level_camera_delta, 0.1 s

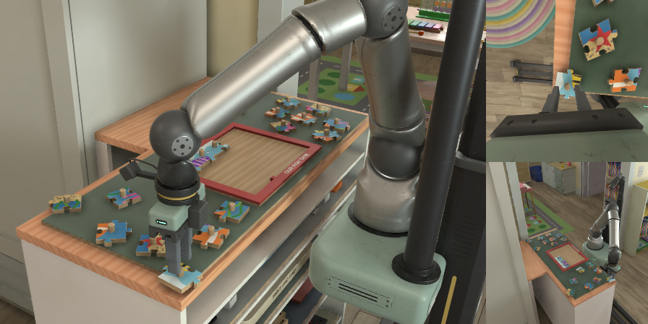R -88 591 778, 0 100 0, 34 0 94, 30. Base. Camera 643, 1 46 89, 100 -3 0

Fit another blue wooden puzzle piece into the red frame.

R500506500 B500500500
